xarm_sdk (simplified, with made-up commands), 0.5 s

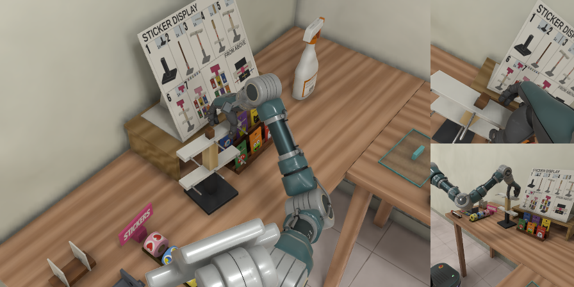R 423 -616 260, 6 9 -99, 95 -31 3, 55, tips 15 12 125, 23 82 126, 6 81 126, -10 40 66, -21 39 59. Base. Camera -68 234 1209, 36 -59 -72, -86 -51 -1
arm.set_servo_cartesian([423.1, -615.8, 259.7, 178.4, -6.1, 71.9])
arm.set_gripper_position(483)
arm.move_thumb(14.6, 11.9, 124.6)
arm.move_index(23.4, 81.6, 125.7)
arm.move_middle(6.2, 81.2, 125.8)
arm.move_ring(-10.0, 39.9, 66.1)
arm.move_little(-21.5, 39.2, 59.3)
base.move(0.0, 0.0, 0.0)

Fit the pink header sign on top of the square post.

arm.set_servo_cartesian([401.0, -623.6, 308.1, 178.4, -6.1, 72.4])
arm.set_gripper_position(299)
arm.move_thumb(14.8, 22.2, 123.5)
arm.move_index(23.5, 69.4, 125.5)
arm.move_middle(6.2, 69.1, 125.6)
arm.move_ring(-10.0, 40.9, 66.1)
arm.move_little(-21.2, 39.2, 59.3)
base.move(0.0, -0.2, 0.0)
